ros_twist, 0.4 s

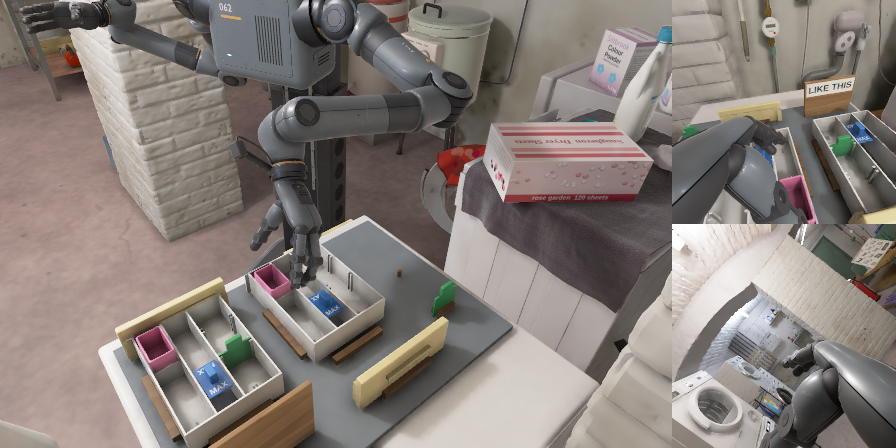R 289 -493 333, 86 50 7, 50 -86 5, 96, tips 17 -13 122, 29 106 124, 6 107 125, -18 107 121. L 579 352 113, 47 -18 -87, -27 -96 5, 96, tips 17 12 122, 29 -105 124, 6 -102 125, -13 -40 66. Base. Camera 1037 706 646, -69 -37 -62, -47 88 0

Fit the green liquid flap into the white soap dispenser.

right_twist: {linear: {x: 0.000, y: 0.000, z: 0.000}, angular: {x: 0.00, y: 0.00, z: 0.00}}
right_gripper: {position: 0.096}
right_thumb: {thumb_x: 0.000, thumb_y: 0.000, thumb_z: 0.000}
right_index: {index_x: 0.000, index_y: 0.000, index_z: 0.000}
right_middle: {middle_x: 0.000, middle_y: 0.000, middle_z: 0.000}
right_ring: {ring_x: 0.000, ring_y: 0.000, ring_z: 0.000}
left_twist: {linear: {x: -0.004, y: 0.010, z: 0.003}, angular: {x: -0.01, y: 0.00, z: 0.00}}
left_gripper: {position: 0.096}
left_thumb: {thumb_x: 0.000, thumb_y: -0.010, thumb_z: 0.001}
left_index: {index_x: 0.000, index_y: 0.005, index_z: 0.001}
left_middle: {middle_x: 0.000, middle_y: 0.008, middle_z: 0.001}
left_ring: {ring_x: 0.000, ring_y: 0.000, ring_z: 0.000}
cmd_vel: {linear: {x: 0.000, y: 0.000}, angular: {z: 0.000}}
